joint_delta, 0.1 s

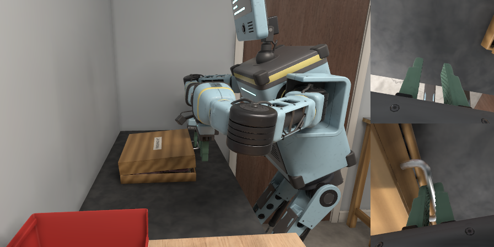R joints 108 43 -98 139 -107 87 8, 331 -150 899, 10 -1 -100, -100 1 -10, 10. L joints 114 47 -86 134 93 -93 85, 352 168 978, 0 -1 -100, -2 -100 1, 28. Torso joints 432. Base. Camera 490 986 1332, -9 -96 -28, -100 9 0

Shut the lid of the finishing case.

R493499497494497497506498 B500500500
